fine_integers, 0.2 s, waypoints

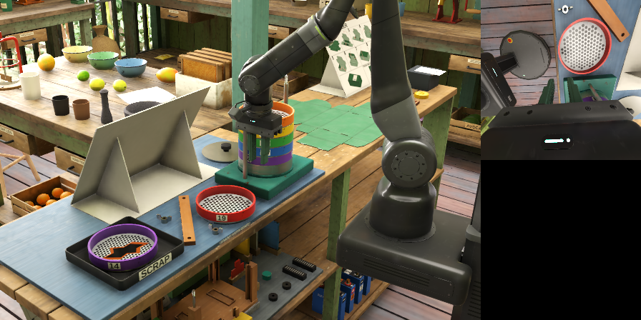R 425 52 173, -1 -1 -100, 100 -7 -1, 25. Camera -261 1218 796, 49 -77 -42, -84 -54 0
42476,5154,17333,22944,21447,-136,2546

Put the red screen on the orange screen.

42480,7815,13903,22938,21443,-9,2546
